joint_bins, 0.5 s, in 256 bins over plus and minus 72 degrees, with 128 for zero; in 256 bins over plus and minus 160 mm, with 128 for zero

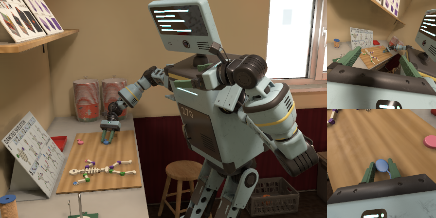R joints 112 99 -132 89 -29 41 -100, 346 -549 848, 48 50 -72, 72 -69 0, 36. L joints 44 69 28 113 -39 78 -9, 334 336 1354, 30 -94 -16, -90 -33 27, 110. Torso joints 470. Base. Camera 868 1186 1528, -44 -86 -27, -89 46 -2

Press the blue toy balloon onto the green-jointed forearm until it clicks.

116 132 145 135 121 126 140 1 128 128 128 128 128 128 128 255 128 128 128 128
